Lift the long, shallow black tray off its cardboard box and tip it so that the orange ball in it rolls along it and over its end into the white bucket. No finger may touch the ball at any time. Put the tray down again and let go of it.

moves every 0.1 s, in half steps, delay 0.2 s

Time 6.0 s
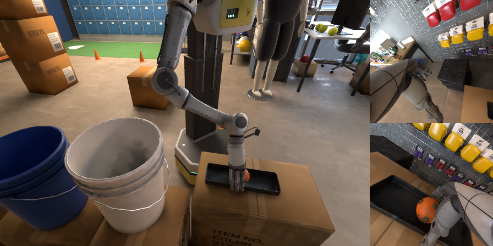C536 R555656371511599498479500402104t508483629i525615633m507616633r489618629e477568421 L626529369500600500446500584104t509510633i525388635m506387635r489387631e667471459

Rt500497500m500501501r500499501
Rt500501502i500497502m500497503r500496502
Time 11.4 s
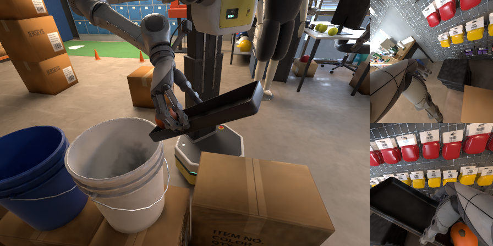C536 R500554343562574474457505410095t509492634i525604637m506602636r489603631e416495433 L626529369500600500446500584104t509510633i525388635m506387635r489387631e667471459

R392484499486508464500t496539502e481562600
R402496504486506464500t496539502e494574588
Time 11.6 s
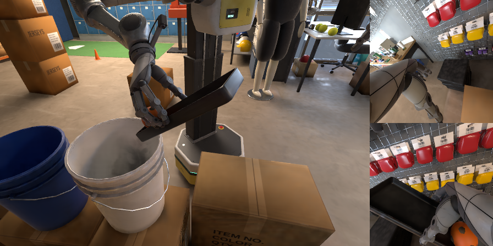C536 R486549341571563468454507411095t509492634i525604637m506602636r489603632e410501450 L626529369500600500446500584104t509510633i525388635m506387635r489387631e667471459

R413506510486506464500t496539502r501494500e504580575
R422514513484506463500t496539502e512580566
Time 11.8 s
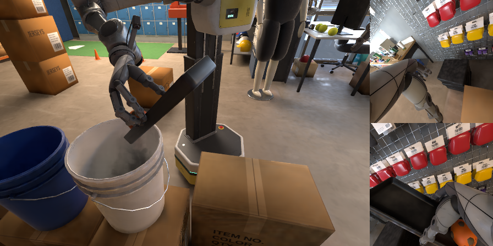C536 R475549341578552464454509412095t509492634i524604637m506602636r489603632e409507460 L625529369500600500446500584104t509510633i525388635m506387635r489387631e667471459

R432522515484506463500t496539502
R440528515486506464500t496539502
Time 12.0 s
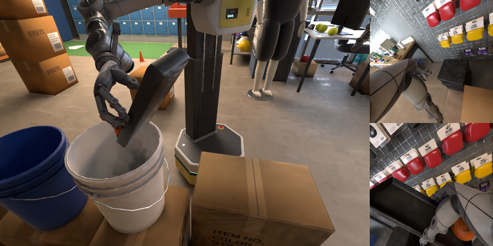C536 R467550342583539460453510412095t509492634i525604637m506602636r489603632e410515468 L625529369500600500446500584104t509510633i525388635m506387635r489387631e667471459

R447530517487504466500t496539502
R454530518486504467500t496539502
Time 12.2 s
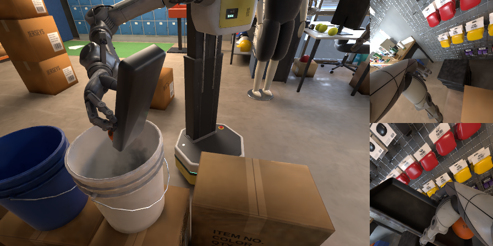C536 R462551343586528458453511412095t509492634i525603637m506602636r489603631e411520470 L626529369500600500446500584104t509510633i525388635m506387635r489387631e667471459

R464528517487504471500t496539502r500493501
R474526516490504474500t495539502
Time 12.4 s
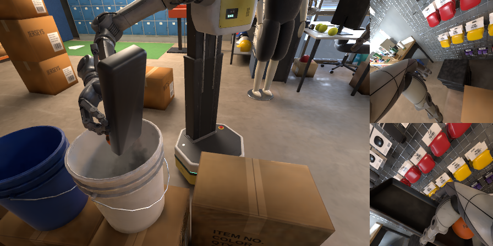C536 R456555345588512455454513412095t509492634i525603637m506602636r489603631e415530476 L626529369500600500446500584104t509510633i525388635m506387635r489387631e667471459

R481518512492502480500t495539502
R487512509495502486500t495539502r500494500
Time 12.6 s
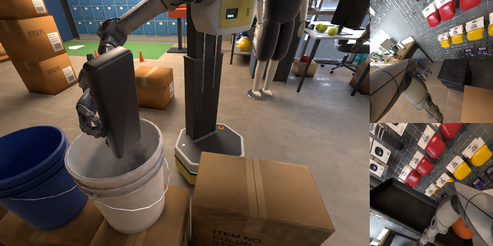C536 R453558346589502454454514412095t509492634i525603637m506602636r489603632e418535477 L626529369500600500446500584104t509510633i525388635m506387635r489387631e667471459

R493506507497502491500t495539502m501489499
Rt495539502
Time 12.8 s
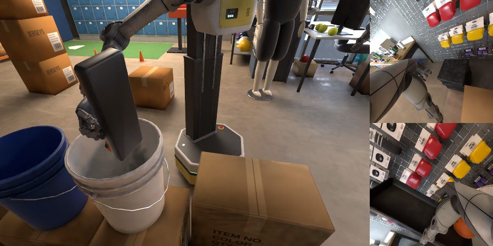C536 R451559347588496453454514412095t509492634i524603637m506602636r489603632e419537477 L626529369500600500446500584104t509510633i525388635m506387635r489387631e667471459

R501498504t495539502r500493501
Rt495539502
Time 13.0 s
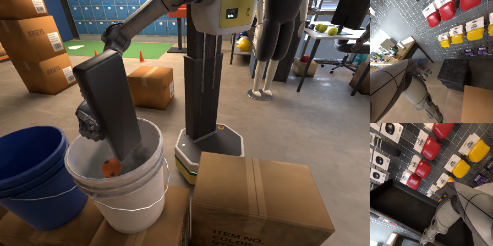C536 R451560347588494453454515412095t509492634i525603637m507602636r489603631e419538478 L626529369500600500446500584104t509510633i525388635m506387635r489387631e667471459

Rt495539502
Rt495539502
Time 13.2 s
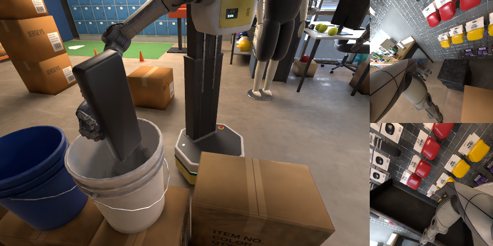C536 R451560347588494453454515412095t509492634i525603637m507602636r489603631e419538478 L626529369500600500446500584104t509510633i525388635m506387635r489387631e667471459

Rt495539502
Rt495539502
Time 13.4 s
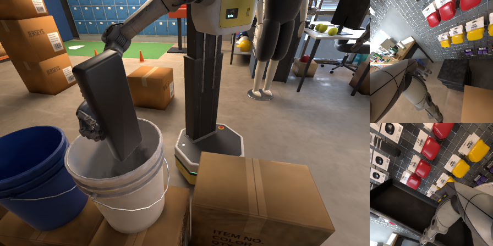C536 R451560347588494453454515413095t509492634i525603637m507602636r489603632e419538478 L626529369500600500446500584104t509510633i525388635m506387635r489387631e667471459

R501496501t495539502
R506490500501500504500t494539502
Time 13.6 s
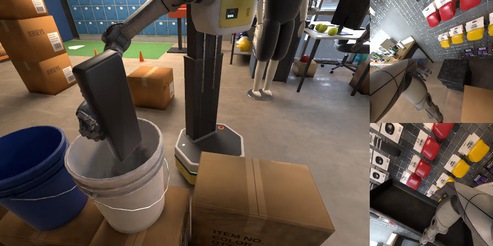C536 R451560347588494453454515413095t509492634i525603637m507602636r489603632e419538478 L626529369500600500446500584104t509510633i525388635m506387635r489387631e667471459

R511484498504498510500t494538502
R519474494505498517500t494538502
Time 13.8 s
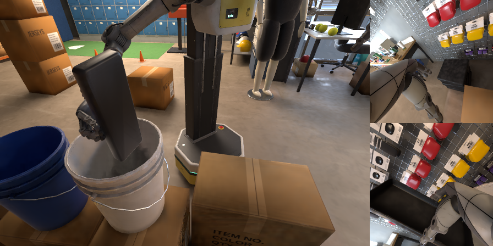C536 R451560347588495453454515413095t509492634i525603637m507602636r489603632e419538478 L626529369500600500446500584104t509510633i525388635m506387635r489387631e667471459

R524470491508498523500t494538502
R536464489512498530500t494538502r501493501
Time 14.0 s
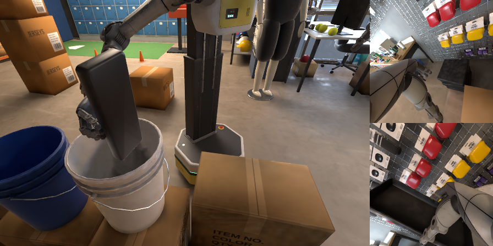C536 R453558346588502453454514413095t509492634i525603637m507602636r489603632e418535477 L626529369500600500446500584104t509510633i525388635m506387635r489387631e667471459

R544460489513496534500t494538502
R551462490513496534500t494538502
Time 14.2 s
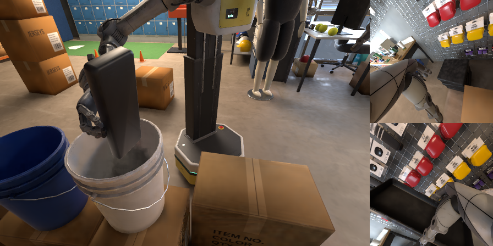C536 R456555344588513454453513413095t509492634i525603637m507602636r489603632e415530476 L626529369500600500446500584104t509510633i525388635m506387635r489387631e667471459

R557464491513496534500t494538502r500494501
R564470490513496534500t494538502i499488502
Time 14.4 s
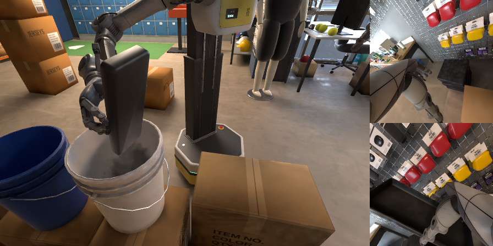C536 R460553343587523456453511413095t509492634i525603637m507602636r490603632e414527474 L626529369500600500446500584104t509510633i525388635m506387635r489387631e667471459

R572476493513496534500t494538502e485422432
R581484496513494534500t494538502e491420423
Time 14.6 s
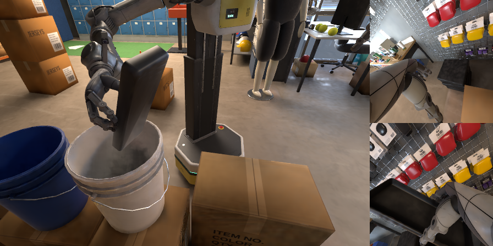C536 R468550342582539459452510413095t509492634i525603637m507602636r489603632e410517468 L626529369500600500446500584104t509510633i525388635m506387635r489387631e667471459

R589488499513494534500t494538502
R597500505513494534500t494538502
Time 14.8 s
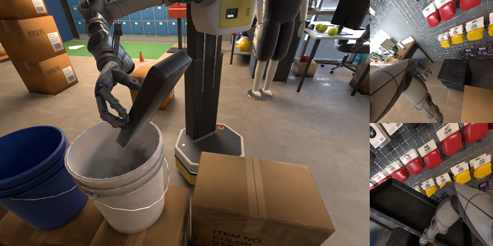C536 R473549341579548461452508413095t509492634i525603637m507602636r489603632e409513464 L626529369500600500446500584104t509510633i525388635m506387635r489387631e667471459

R603510508512492533500t494538502
R604522512510492531500t494538502e535446385
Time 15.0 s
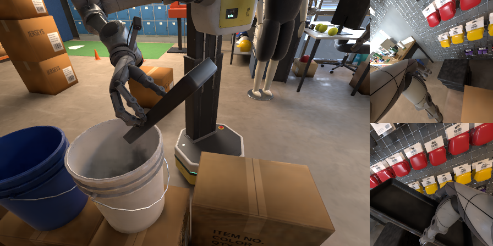C536 R486550341571562467453506412095t509492634i525603637m507602636r489603632e410502451 L626529369500600500446500584104t509510633i525388635m506387635r489387631e667471459

R604532515510492529500t494538502e545456384 Le496504496
R597540519508492526500t494538502
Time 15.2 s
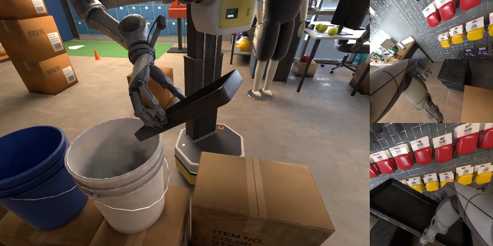C536 R494552342566569470455505411095t509492634i525603637m507602636r489603632e411500445 L626529369500600500446500584104t509510633i525388635m506387635r489387631e667471459

R591544522508492523500t494538502
R587552526508490520500t494538502
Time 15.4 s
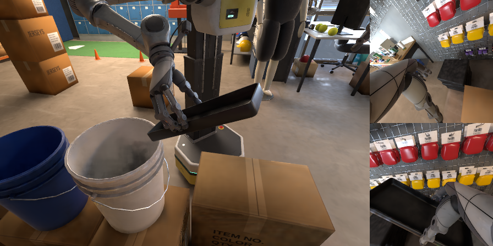C536 R504556343559577474456503410095t509492634i525603637m507602636r489603632e416495433 L626529369500600500446500584104t509510633i525388635m506387635r489387631e667471459

R585558527506490519500t494538502
R584566528505490517500t494538502
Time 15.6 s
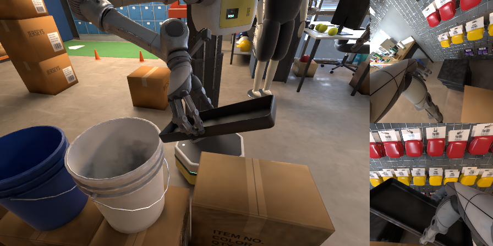C536 R515563346552583478459502409095t509492634i525603637m507602636r489603632e423502421 L626529369500600500446500584104t509510633i525388635m506387635r489387631e667471459

R582570530505490514500t494538502
R577574530505492514500t494538502e566598468
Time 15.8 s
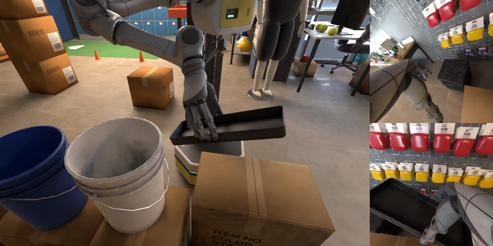C536 R522569348548586481461501408095t509492634i525603637m507602636r489603632e426508418 L625529369500600500446500584104t509510633i525388635m506387635r489387631e667471459

R571576532504492513500t494538502e567588475 L500498503
R565578532502492511500t494538502e566584485
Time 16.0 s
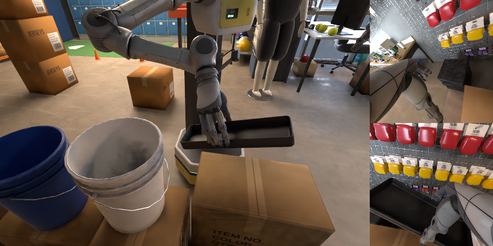C536 R532579351542589484465501406095t509492634i525603637m507602636r489603632e436524413 L626529369500600500446500584104t509510633i525388635m506387635r489387631e667471459

R560582532504492510500t494538502e562578494
R554586532504492510500t494538502e559572499
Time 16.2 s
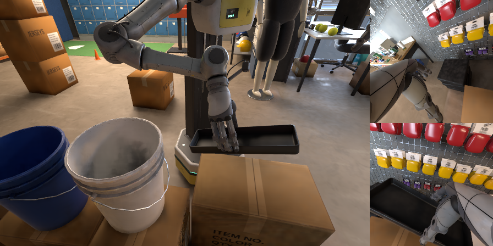C536 R539588354539591486467500405095t509492634i525603637m507602636r489603632e443533411 L626529369500600500446500584104t509510633i525388635m506387635r489387631e667471459

R548590534502492511500t494538502e558566503
R544592536501492510500t494538502e555562509 L501498504
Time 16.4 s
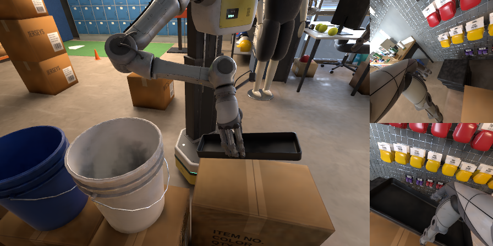C536 R544595357536593488469500405095t509492634i525603637m507602636r489603632e446537411 L626529369500600500446500584104t509510633i525388635m506387635r489387631e667471459

R538592535503494509500t494538502m499488500e550556513
R531596534501494507500t494538502e546552517
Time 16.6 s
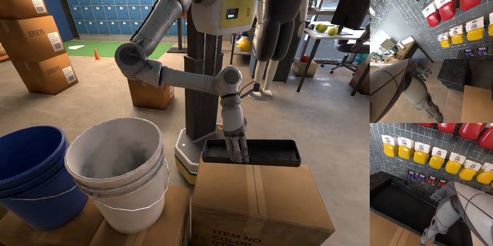C536 R549607361532594490473499404095t509492634i525603637m507602636r489603632e455548412 L626529369500600500446500584104t509510633i525388635m506387635r489387631e667471459

R524598532501494507500t494538502e542548521
R516596532501494507500t494538502e536544524
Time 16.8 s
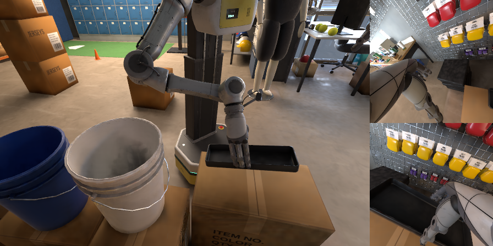C536 R552615363530595492474500403095t509492634i525603637m507603636r489603632e457551412 L626529369500600500446500584104t509510633i525388635m506387635r489387631e667471459

R506592530503496506500t494538502i500488502e533538524
R501582524503498509500t494538502e530532518
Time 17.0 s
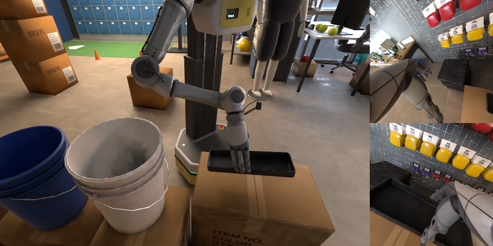C536 R555626367527596493477499403095t509492634i525603637m506602636r489603632e462556415 L626529369500600500446500584104t509510633i525388635m506387635r489387631e667471459

R498570515502498511500t494538502e534526510
R500560508504500516500t494538502e538522503
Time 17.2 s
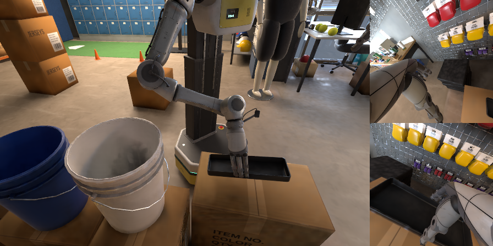C536 R555638370524597494478500402095t509492634i525603637m507602636r489603632e467561418 L626529369500600500446500584104t509510633i525388635m506387635r489387631e667471459

R500552503504500516500t494538502e544518500
R501544501504500513500t494538502e538514500
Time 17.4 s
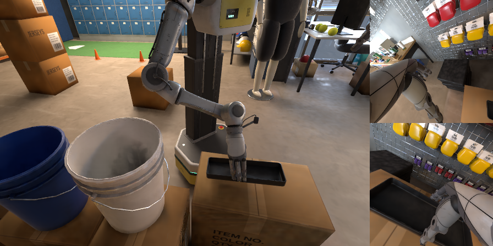C536 R555644371520598495479500402095t509492634i525603637m507602636r489603632e468563419 L626529369500600500446500584104t509510633i525388635m506387635r489387631e667471459

R500536503503500509500t494538502e531512501
R500526503t494538502m500488499e524512502
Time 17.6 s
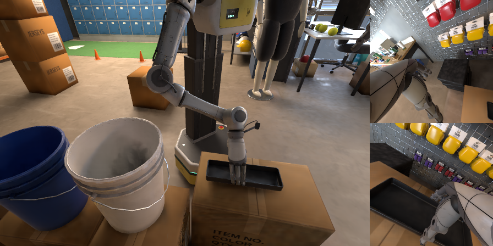C536 R555649371514599497479500402095t509492634i525603637m507602636r489603632e473565419 L626529369500600500446500584104t509510633i525388635m506387635r489387631e667471459

R500518503499500501500t494538502e515508502
R501508501t494538502r500495500
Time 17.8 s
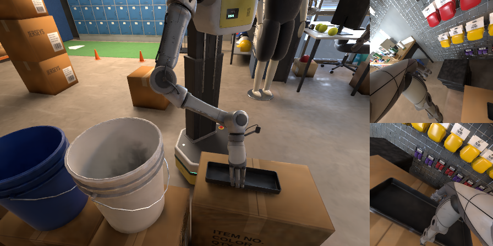C536 R555653371512599498479500402095t509492634i525603637m507602636r489603632e476566419 L626529369500600500446500584104t509510633i525388635m506387635r489387631e667471459

Rt494538502
Rt494538502
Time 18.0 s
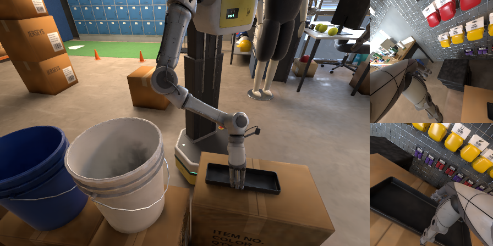C536 R555655371512599498479500402095t509492633i525603637m507602636r489603632e477567419 L626529369500600500446500584104t509510633i525388635m506387635r489387631e667471459

R500504503499500501500t494538502r500494501
Rt495531503i499491502m500491500r500495501
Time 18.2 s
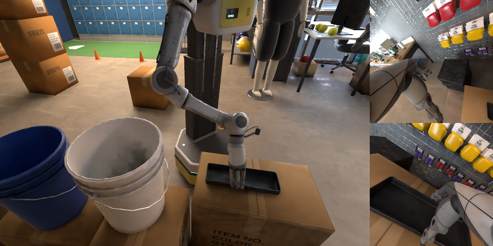C536 R555655371512599498479501402095t509491633i525603637m507602636r489603632e477567419 L626529369500600500446500584104t509510633i525388635m506387635r489387631e667471459

Rt498511502i500497501m500497500r500498500
Rt500499500i500501500m500501500r500500499
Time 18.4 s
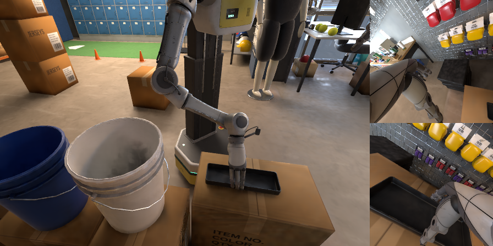C536 R555655371511599499479501402095t509491633i525603637m507602636r489603632e477567419 L626529369500600500446500584104t509510633i525388635m506387635r489387631e667471459

Rr500501500
Rt500500499i500501500
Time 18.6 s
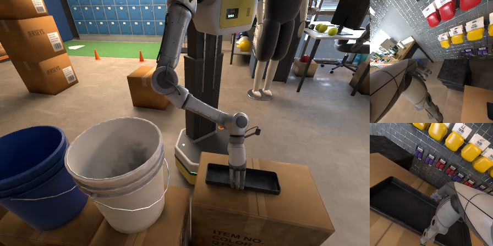C536 R555655371511599499479501402097t509491633i525604637m507603636r489603632e477567419 L626529369500600500446500584104t509510633i525388635m506387635r489387631e667471459

Rt500500499m500501500r500501500
Rt500498498i500503499m500503500r500503500
